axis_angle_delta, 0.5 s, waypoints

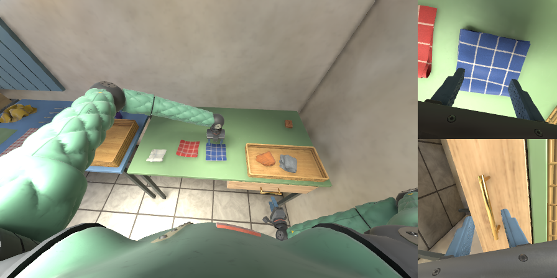R 365 -406 714, 94 -5 -35, 34 -2 94, 43. L 692 -46 897, 0 0 -100, -3 -100 0, 69. Base. Head 0 52. Camera 137 -5 1666, 61 0 -79, 0 -100 0

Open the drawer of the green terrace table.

right position: 3.2 -0.2 -1.0; gripper: 4.0
left position: 0.0 0.0 0.0
base: 0.0 0.0 0.0
head: 0.1 0.0
